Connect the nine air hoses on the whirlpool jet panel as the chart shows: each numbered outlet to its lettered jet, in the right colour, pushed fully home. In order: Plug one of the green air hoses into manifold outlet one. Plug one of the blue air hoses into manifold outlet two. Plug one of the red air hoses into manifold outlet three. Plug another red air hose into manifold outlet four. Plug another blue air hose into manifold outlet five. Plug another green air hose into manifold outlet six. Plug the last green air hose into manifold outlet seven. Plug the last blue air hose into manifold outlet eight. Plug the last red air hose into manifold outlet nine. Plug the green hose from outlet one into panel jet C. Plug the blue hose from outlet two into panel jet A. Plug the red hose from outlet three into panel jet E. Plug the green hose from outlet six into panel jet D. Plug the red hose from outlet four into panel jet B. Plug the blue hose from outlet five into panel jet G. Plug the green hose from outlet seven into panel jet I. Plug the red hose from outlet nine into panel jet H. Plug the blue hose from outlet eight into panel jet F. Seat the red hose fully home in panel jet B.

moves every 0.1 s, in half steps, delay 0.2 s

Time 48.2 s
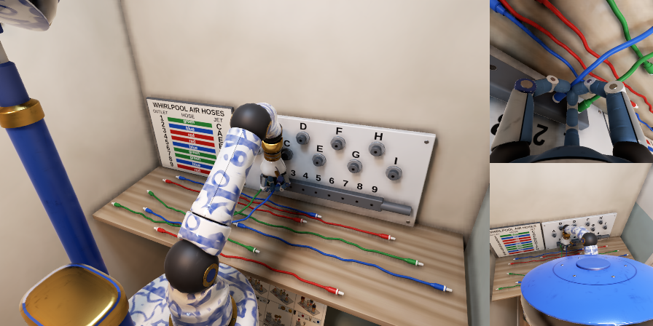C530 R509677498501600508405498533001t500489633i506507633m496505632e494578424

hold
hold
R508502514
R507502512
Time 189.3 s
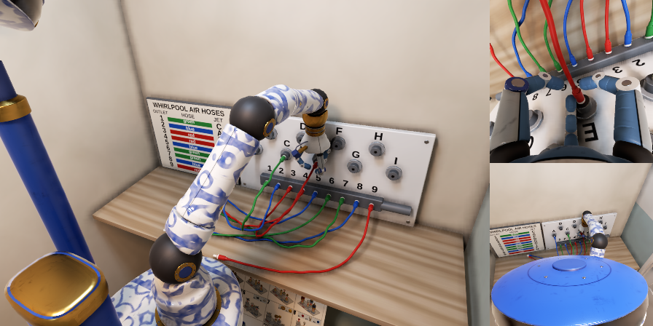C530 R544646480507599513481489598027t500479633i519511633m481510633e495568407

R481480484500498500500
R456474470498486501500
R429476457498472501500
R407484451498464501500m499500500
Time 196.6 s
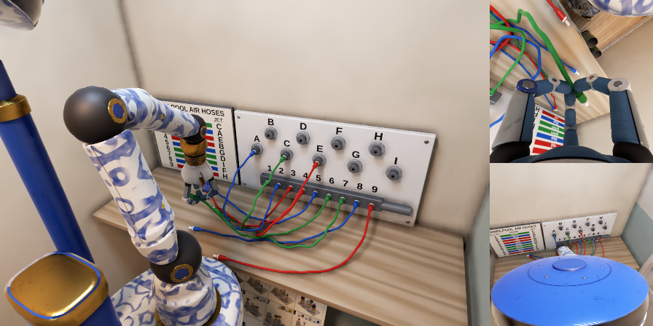C530 R452645448493599512401491515003t500492632i512506633m493502633e430548373

R600450509497540500500e531494522
R599454514499542498500
R600458521499542498500
R600464529499542498500
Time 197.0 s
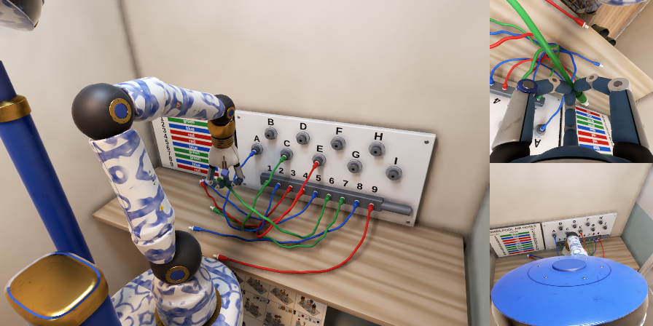C530 R474634449496599512411491545003t500492632i512506633m493502633e433547376

R602468535500542497500
R599472541502542499500
R596478546502542499500
R594488555503542498500
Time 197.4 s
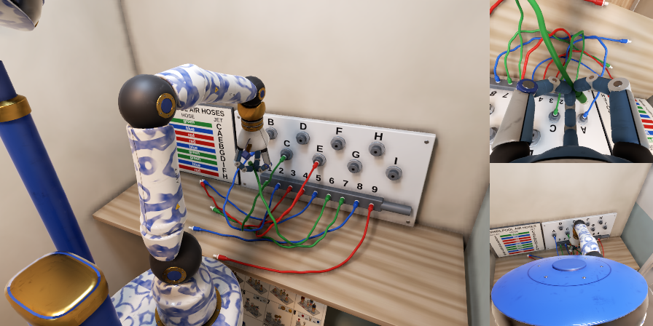C530 R496626456500599512430491571003t500492632i512506633m493502633e451546381

R588498562503540498500
R576508566504540499500
R563518566504540499500
R543520553503536498500
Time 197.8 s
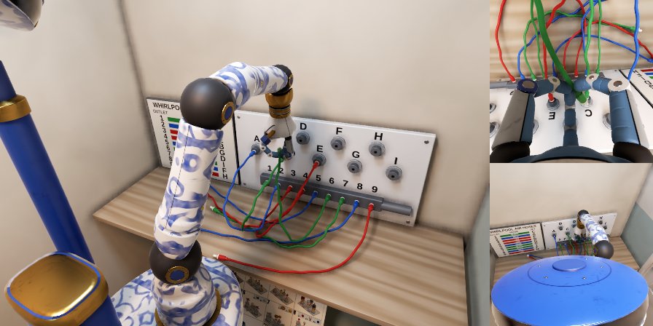C530 R514624466503599513452490587003t500492632i512506633m493501633e475551387

R520516535503526498500
R507508517503514498500
Rt500508494i485493490m513495490
R500500500502502499500t500505497i489495494m509497494
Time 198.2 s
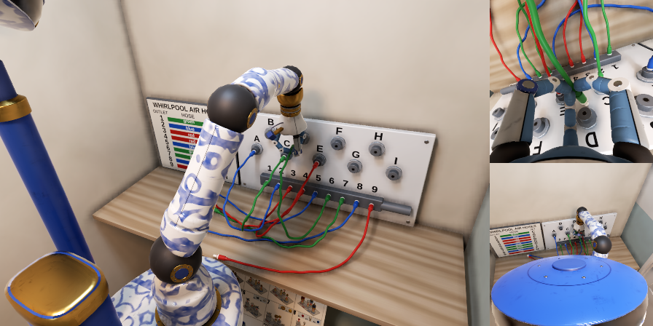C530 R525628478506599514477488597003t500492632i512505633m493501633e485558396

Rt500504497i490496495m508498495
hold
hold
hold
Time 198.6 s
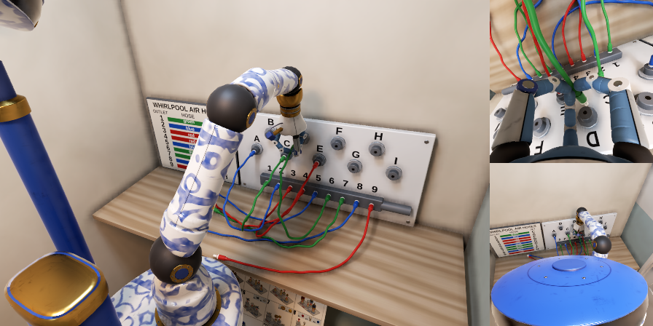C530 R525628478507599515479487597003t500492632i513505633m493501633e485557396

R500500500
hold
hold
hold
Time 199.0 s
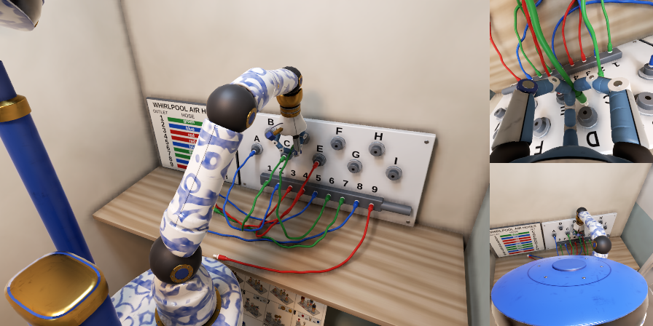C530 R525628478507599515479487597003t500492632i513505633m493501633e485557396

hold
hold
hold
R508498507502506499500
R513498515503514498500
